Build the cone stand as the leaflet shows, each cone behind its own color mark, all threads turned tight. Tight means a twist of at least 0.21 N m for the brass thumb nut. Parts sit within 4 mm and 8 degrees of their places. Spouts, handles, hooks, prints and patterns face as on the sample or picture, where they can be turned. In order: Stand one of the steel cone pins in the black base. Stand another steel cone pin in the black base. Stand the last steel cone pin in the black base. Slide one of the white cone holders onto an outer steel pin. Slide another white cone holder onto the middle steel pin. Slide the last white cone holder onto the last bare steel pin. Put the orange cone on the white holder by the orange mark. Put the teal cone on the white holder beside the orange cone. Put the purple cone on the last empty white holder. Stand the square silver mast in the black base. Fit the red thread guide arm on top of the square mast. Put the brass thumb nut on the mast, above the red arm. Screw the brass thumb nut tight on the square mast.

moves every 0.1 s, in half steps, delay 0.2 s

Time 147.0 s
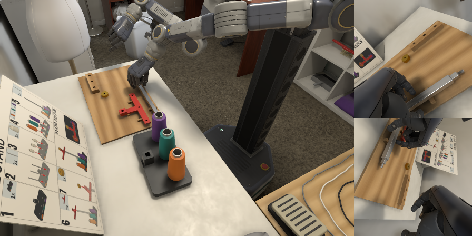C546 R434637497429571500500500400024t515520624i515574625m507544574r490540566l479539559e527628489 L467658455500600500589500545017t515475625i515431625m506456575r490460566l479461560e545571421

Lt500496500i500504500
Lt500495500i500505500
Lt500495500i500505500
Lt500495500i501505500
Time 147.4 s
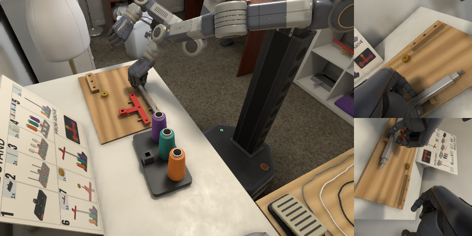C546 R434637497429571500500500400024t515520624i515574625m507544574r490540566l479539559e527628489 L467658455500600500589500546007t515468625i515436625m506456574r490460566l479461560e545571421

Lt500500499i501505500
Lt501493498i501506498
Lt501482494i502515494m500500497r500499498l500500498
Lt503472489i504523489r500500497
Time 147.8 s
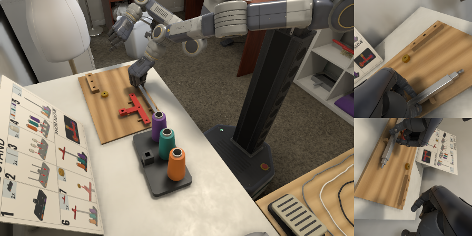C546 R434637497429571500500500400024t515520624i515574625m507544574r490540566l479539559e527628489 L467658455500600500589500546003t515466625i516440626m506456574r490460566l479461560e545571421

L503494500t503471487i505525488m500500497l501500497
L503476500t503471487i505526488m500500497r500500497
L503456500m500500497r500500497l501499498e496468489
L504446498m500500497r500500497l500500498e495460488
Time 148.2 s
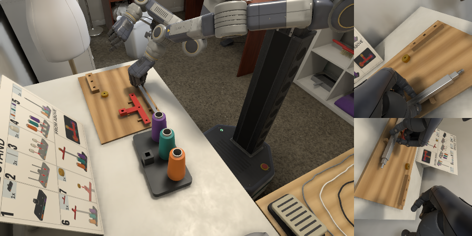C546 R434637497429571500500500400024t515520624i515574625m507544574r490540566l479539559e527628489 L467658455500600500589500546000t515464624i516441625m506456572r490460564l479461558e545571421

L504440498m500500497r500500497l500500498
L503424500
L503404500m500500497r500499497l500499498
L503394497e503436481
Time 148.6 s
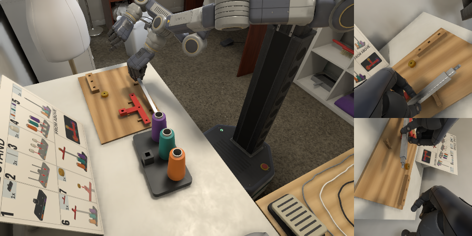C546 R434637497429571500500500400024t515520624i515574625m507544574r490540566l479539559e527627489 L467649455500600500589500545000t515464624i516441625m506456568r491460560l479460555e544563417

L505392494501500501500m500500497r499499498l500499498e507434477
L507392483507500504500e512434460
L510396471512502505500
L512404450519500509500t504472488m500499499r500498499l500499499
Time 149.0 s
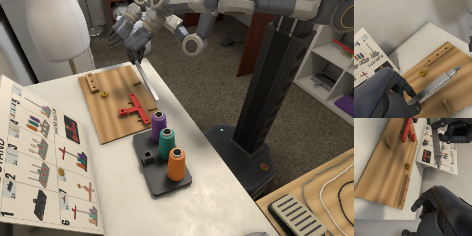C546 R434638497429571500500500400024t515520624i515574625m507544574r490540566l479539559e527628489 L467626454499600501589500546000t515464624i516441625m507456565r490459557l479459552e545549412

R504496493 L516416434526500513500
R508496470500496500500 L518434422531500514500e554462388
R515494441501490499500 L520450417533502513500e563474390
R520494417501486499500 L520458417535502515500
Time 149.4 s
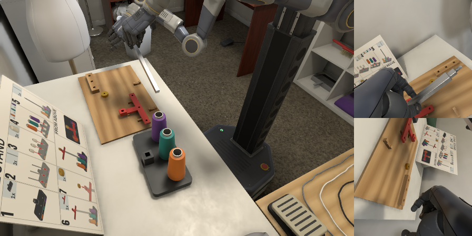C546 R434637497429571500500500400024t515520624i515574625m507544574r490540566l479539559e527628489 L469605445492599515589500545001t515464624i516441625m507455563r490457556l478458551e551537394

R524494401501484499500 L520462417535500515500
R525492394500484497500 L520464417533500513500
R525492394500482497500 L520464417532500515500e578526417
R522492394500482497500 L520464417534500516500e578536427
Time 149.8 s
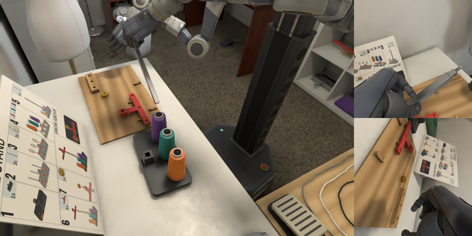C546 R437637483430572495508501400024t515520624i515574625m507544574r490540566l479539559e532629487 L472596430483592536590499544001t515464624i516441625m507455563r490457556l478458551e566534370

R523492392500482497500 L520466419535500515500e577552434
R523492392500482497500 L519466418534500516500
R525492394500482497500 L519466418534502516500
R525492394500482497500 L519466418534502516500
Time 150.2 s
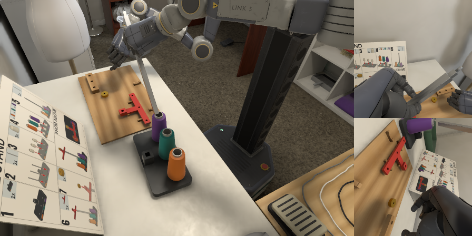C546 R442635456434574485522501403024t515520624i515574625m507544574r490540566l479539559e534629484 L476587410472575560590497544001t515464624i516441625m507455563r490457556l478458551e583542354

R522492394500484497500 L520466419532500515500
R522492397500484497500 L519466421532500515500e542586492
R522492399500484497500 L518466422534502516500
R519494412500484497500e488480463 L517468424534502516500
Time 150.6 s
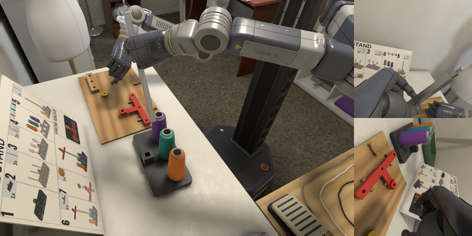C546 R447634431438575477535501406024t515520624i515574625m507544574r490540566l479539559e533627479 L480579393465553577590497543001t515464624i516441625m507455563r490457556l478458551e597562346

R516494431501488499500 L517470424533500513500
R509496463500494500500 L517480424532500515500
R504498490 L517496427532502515500
L516532437531502514500
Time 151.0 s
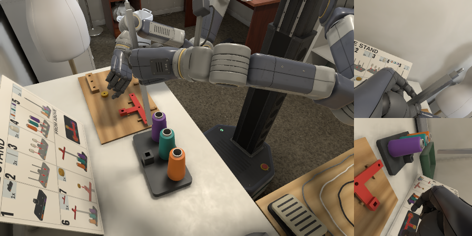C546 R451633412442577472545501411024t515520624i515574625m507544574r490540566l479539559e531624471 L483571375460528588591497542001t515464624i516441625m507455563r490457556l478458551e603578347

L512568450525500511500e492562530
L507592471513500506500e492550527
L502596489506500502500e490542526
L500580500e490532523
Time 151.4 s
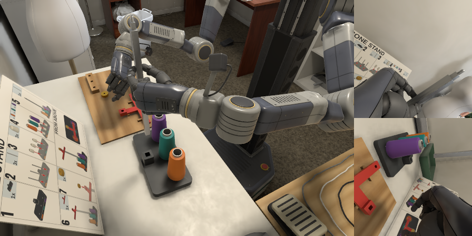C546 R452633410443577471546500411024t515520624i515574625m507544574r490540566l479539559e530623471 L486576361459503591591497541001t515464624i516441625m507455563r490457556l478458551e602592353

L502556504
L502528504
hold
hold
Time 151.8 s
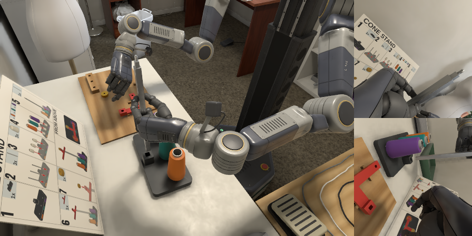C546 R452633410443577471546500411024t515520624i515574625m507544574r490540566l479539559e530623471 L486594359459500591591497541001t515464624i516441625m507455563r490457556l478458551e601600358

hold
R501498501
hold
R500498503 L500498506
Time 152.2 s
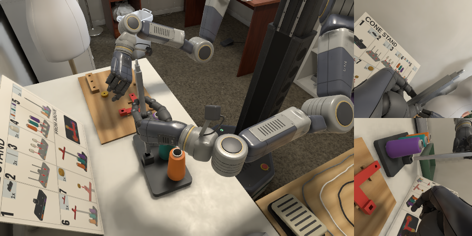C546 R452633410443577471546500411024t515520624i515574625m507544574r490540566l479539559e530623471 L486595359459500591591497541001t515464624i516441625m507455563r490457556l478458551e601600358

hold
hold
hold
L503504503499500501500
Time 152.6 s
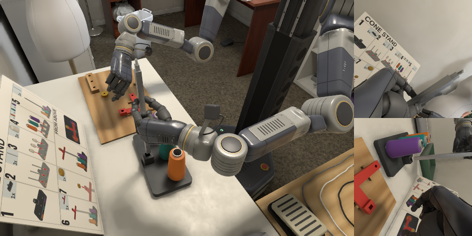C546 R451633410443577471546500411024t515520624i515574625m507544574r490540566l479539559e530623471 L486595359459501591591497541001t515464624i516441625m507455563r490457556l478458551e601600358

L504510504499500504500
L503512503
L501508501
L501502501
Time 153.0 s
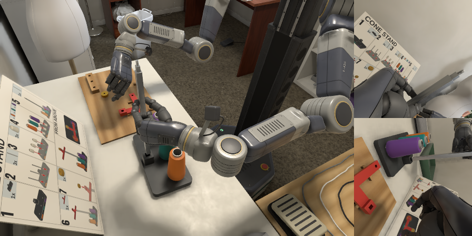C546 R451633410443577471546500411024t515520624i515574625m507544574r490540566l479539559e530623471 L486597359459500591591498541001t515464624i516441625m507455563r490457556l478458551e601601359

hold
hold
L503502503499502501500
L501506501
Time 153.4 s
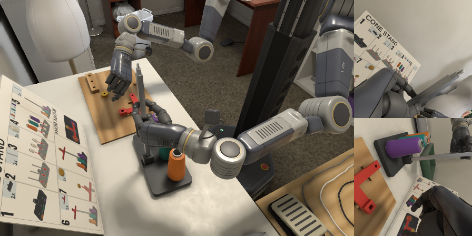C546 R451633410443577471546500411024t515520624i515574625m507544574r490540566l479539559e530623471 L486598359459500591591499541001t515464624i516441625m507455563r490457556l478458551e600602359

L501508501500502500500
L501508501t505473488
hold
hold
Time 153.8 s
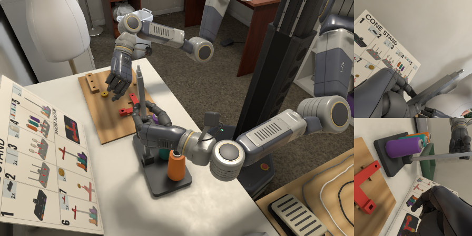C546 R451633410443577471546500411024t515520624i515574625m507544574r490540566l479539559e530623471 L486599359460500592592499540001t515464624i516441625m507455563r490457556l478458551e599602360

hold
L503512503t504471486i505528486
L503520503
L500524503
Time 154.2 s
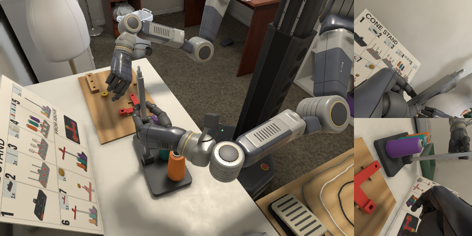C546 R451633410443577471546500411024t515520624i515574625m507544574r490540566l479539559e530623471 L486600359461500592592499539001t516464624i516441625m507455563r490457556l478458551e599602360

L500528503i505529485
L501530501
L501530501499500499500
L500530503
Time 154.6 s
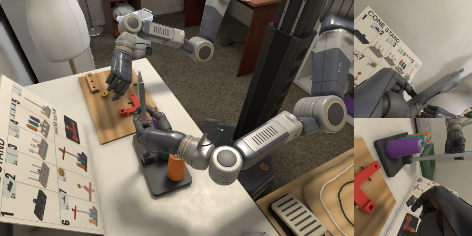C546 R452633410443576471546500411024t515520624i515574625m507544574r490540566l479539559e530623471 L486603359461500592592500539000t517463624i517441625m507455563r490457556l478458551e598603361

L500528503
hold
L503514503
hold
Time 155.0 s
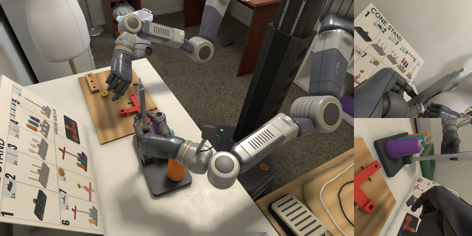C546 R452633410443576471546500411024t515520624i515574625m507544574r490540566l479539559e530623471 L486608359461500592592500539001t517464624i516442625m507455563r490457556l478458551e597604362

L501514501
hold
R503502503 L501512501
R512520508 L501508501
R522538511 L501504501t501470487
R526550515
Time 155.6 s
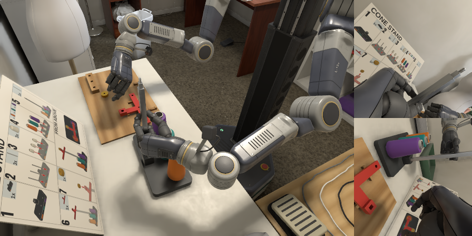C546 R452633410443576471546500411024t515520624i515574625m507544574r490540566l479539559e530623471 L486608359461500592592500539001t518464624i516442625m507455563r490457556l478458551e597604362

R526554515
R520550510
R512542508
R504524504
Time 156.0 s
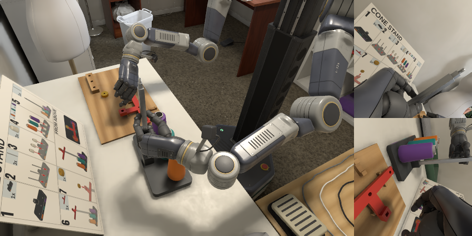C546 R457643413443577471546500411024t515520624i515574625m507544574r490540566l479539559e537628477 L486608359461500592592500539001t518464624i516442625m507455563r490457556l478458551e597604362

R501508501 Lt501470486
hold
hold
R500516500
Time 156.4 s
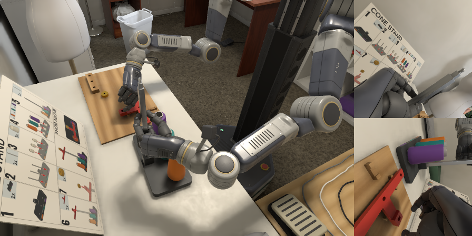C546 R458649414442576471546500411024t515520624i515574625m507544574r490540566l479539559e540629480 L486608359461500592592500539001t517464624i516442625m507455563r490457556l478458551e597604362

R500534500 Lt500470486
R501542501499498499500
R500536500
R499522501500500500500
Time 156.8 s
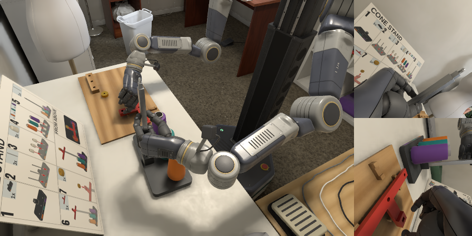C546 R458653414443577471546500411024t515520624i515574625m507544574r490540566l479539559e540630480 L486608359461500592592500539001t517464624i516441625m507455563r490457556l478458551e597604362

hold
R501500501
Rt500504500i500496500
Rt500505500i500495500
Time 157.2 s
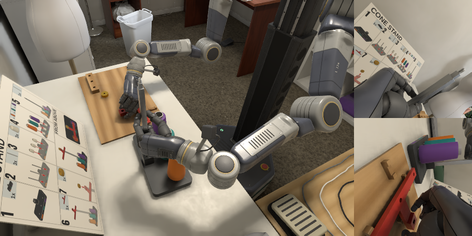C546 R458658414443577470546500411024t515520624i515574625m507544574r490540566l479539559e541630481 L486608359461500592592500539001t517464624i516441625m507455563r490457556l478458551e597604362

Ri500495500
Rt500504500i500495500
Ri500495500
Rt500503500i500495500
